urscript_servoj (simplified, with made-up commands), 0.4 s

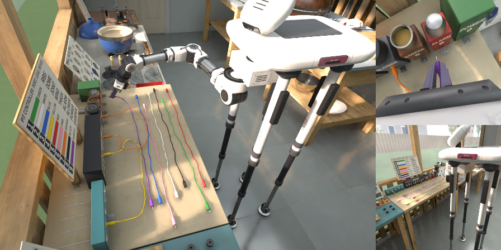R joints 79 98 -91 92 84 -62 29, 809 -326 83, 49 -11 -87, -23 -97 0, 11. Torso joints 601. Base. Camera 766 849 882, -25 -70 -67, -96 29 5
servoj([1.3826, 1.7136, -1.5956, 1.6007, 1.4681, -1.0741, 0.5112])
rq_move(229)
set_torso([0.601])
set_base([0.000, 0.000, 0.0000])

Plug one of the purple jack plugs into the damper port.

servoj([1.3518, 1.6720, -1.5718, 1.5209, 1.5729, -1.0603, 0.2038])
rq_move(255)
set_torso([0.603])
set_base([0.000, 0.000, 0.0001])
